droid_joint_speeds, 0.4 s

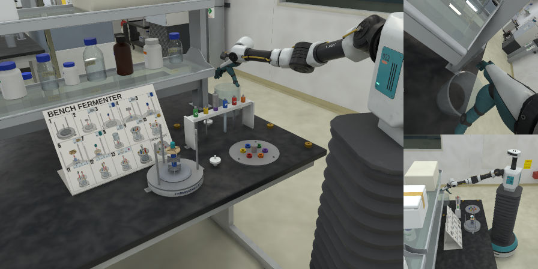R joints 26 62 44 38 -55 25, 351 -817 155, 0 0 -100, 50 -86 0, 96, tips 15 -36 106, 21 130 107, 4 130 109, -13 131 104, -31 125 83. Torso joints 448. Base. Camera 567 758 710, -5 -88 -46, -100 7 -4

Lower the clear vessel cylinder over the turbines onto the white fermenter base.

[0.22, -0.12, -0.33, -0.11, 0.16, -0.19, 0.00, 0.000, 0.000, 0.000, 0.000, 0.000, 0.000, 0.000, 0.000, 0.000, 0.000, 0.000, 0.000, 0.000, 0.000, 0.000, 0.000, 0.000, 0.000, 0.000]
